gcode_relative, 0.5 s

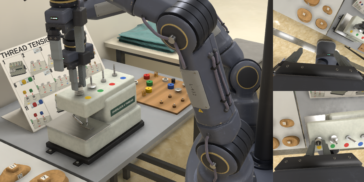R 534 -41 226, 0 0 -100, -35 -94 0, 23. L 424 223 430, 0 0 -100, 0 -100 0, 110. Base. Camera -12 1118 808, 27 -86 -43, -96 -28 -3

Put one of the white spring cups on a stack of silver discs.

T1 G91 G1 X0.2 Y-0.1 Z-6.2 A0.0 B0.0 C0.0 S34.5
